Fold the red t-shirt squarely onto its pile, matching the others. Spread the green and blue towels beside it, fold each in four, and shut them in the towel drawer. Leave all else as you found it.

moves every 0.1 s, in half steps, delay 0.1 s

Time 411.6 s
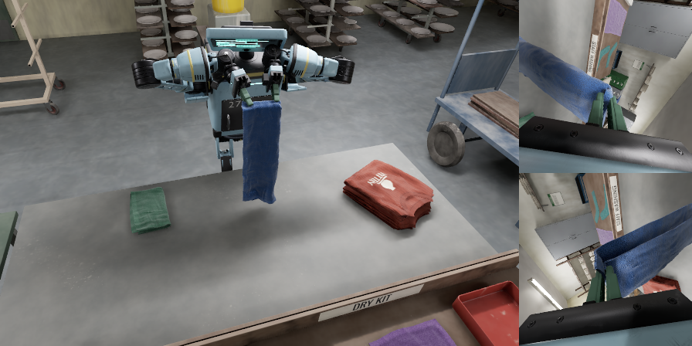C541 R495670539544546423486588545005e396655566 L520672547508546412514412455009e590663601

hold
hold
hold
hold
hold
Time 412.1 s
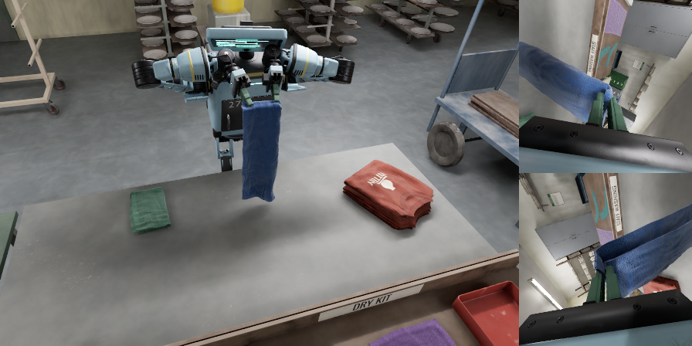C541 R495670539544546423486588545005e396655566 L520672547508546412514412455009e590663601

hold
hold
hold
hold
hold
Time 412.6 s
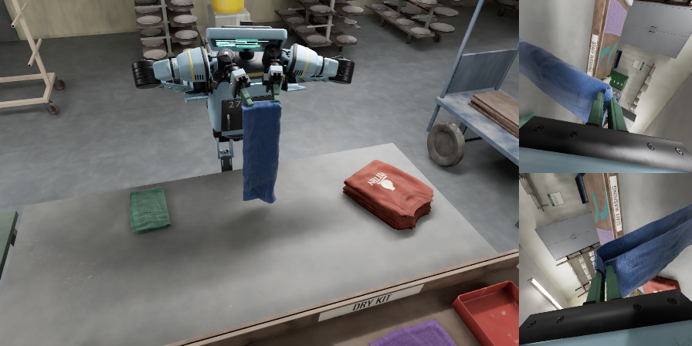C541 R495670539544546423486588545005e396655566 L520672547508546412514412455009e590663601

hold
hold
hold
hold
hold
